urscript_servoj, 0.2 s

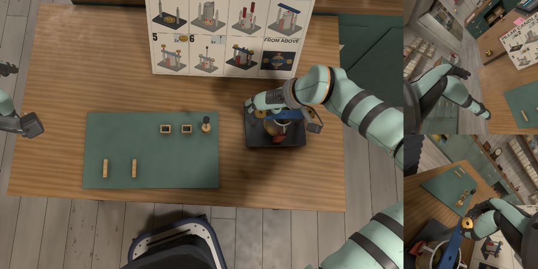R joints 63 92 -88 96 -53 49 91, 409 -392 1004, -1 0 -100, 43 90 -1, 23, tips 13 22 104, 20 58 105, 6 57 105. L joints 128 49 -87 95 123 -96 103, 467 30 1350, 0 0 -100, -100 0 0, 81, tips 13 10 103, 18 -89 104, 3 -90 105. Torso joints 359. Base. Camera 226 -174 1829, 21 -7 -98, -32 -95 0
servoj([1.1042, 1.6093, -1.5432, 1.6804, -0.9242, 0.8572, 1.5798]) # right
rq_move(181) # right
set_thumb([0.013, 0.022, 0.104]) # right
set_index([0.020, 0.058, 0.105]) # right
set_middle([0.006, 0.057, 0.105]) # right
servoj([2.2297, 0.8507, -1.5209, 1.6612, 2.1495, -1.6681, 1.8003]) # left
rq_move(0) # left
set_thumb([0.013, 0.010, 0.103]) # left
set_index([0.018, -0.089, 0.104]) # left
set_middle([0.003, -0.090, 0.105]) # left
set_torso([0.359])
set_base([0.000, 0.000, 0.0000])

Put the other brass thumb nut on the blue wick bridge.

servoj([1.1402, 1.6815, -1.6181, 1.8316, -1.0282, 0.5388, 2.1065]) # right
rq_move(229) # right
set_thumb([0.014, 0.029, 0.103]) # right
set_index([0.019, 0.054, 0.104]) # right
set_middle([0.006, 0.053, 0.103]) # right
servoj([2.2292, 0.8469, -1.5213, 1.6565, 2.1487, -1.6682, 1.7989]) # left
